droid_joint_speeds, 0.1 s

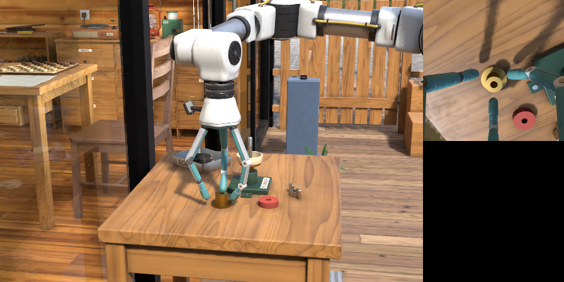R joints 103 10 -99 84 -83 83 37, 511 112 849, 0 0 -100, -81 -59 0, 49, tips 0 -32 199, 26 15 199, -27 15 199. Torso joints 260. Camera 223 1270 1296, 25 -93 -27, -97 -25 -2

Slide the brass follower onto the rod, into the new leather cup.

[0.00, 0.00, 0.00, 0.00, 0.00, 0.00, 0.00, 0.78, 0.000, -0.010, 0.004, 0.000, 0.000, 0.000, -0.011, 0.007, 0.008, 0.000]
